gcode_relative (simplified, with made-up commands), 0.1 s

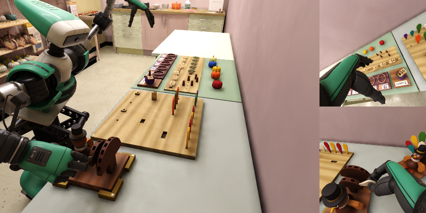R 406 -577 102, 26 53 -81, 92 -39 5, 1, tips 15 39 124, 24 54 126, 6 56 125, -10 43 56, -22 41 51. L 519 196 312, 0 0 -100, -100 0 0, 96, tips 15 12 123, 21 -106 124, 4 -106 125, -13 -107 122, -28 -104 102. Base. Camera 600 -956 502, 2 86 -52, 100 -1 2

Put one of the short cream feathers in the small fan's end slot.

T1 G91 G1 X-0.1 Y0.1 Z0.8 A-0.8 B0.5 C-0.3 S0.0
T1 M100 (thumb) -0.4 -2.1 1.0
T1 M100 (middle) 0.2 1.0 0.7
